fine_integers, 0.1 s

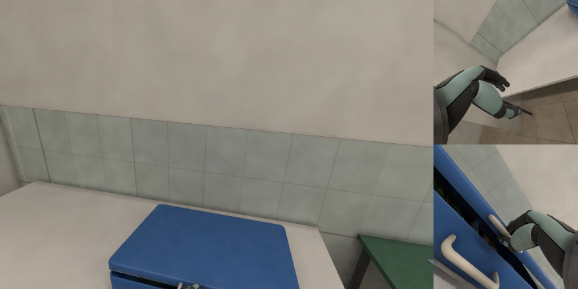R 409 -268 114, 34 -61 -71, 45 -56 70, 0, tips 11 41 101, 17 43 104, 4 42 103. L 560 369 320, 17 -3 -98, -93 33 -17, 44, tips 12 -11 104, 18 -67 105, 3 -68 105. Base. Head -40 14. Camera 115 -59 669, 72 -62 -31, -64 -77 6
40878,-26849,11397,22589,7271,1884,0,1148,4141,10141,1750,4301,10381,429,4246,10294,55985,36876,31964,-17345,24620,-1837,4400,1226,-1081,10429,1796,-6728,10522,306,-6754,10524,0,0,0,-6983,2456

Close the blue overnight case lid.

40853,-26759,11224,22586,7273,1884,2,1648,6199,8944,1636,2659,9475,435,3735,10004,55971,36907,31967,-17347,24622,-1845,4420,1238,-1056,10429,1792,-6747,10523,309,-6760,10520,5,-5,4,-6962,2466
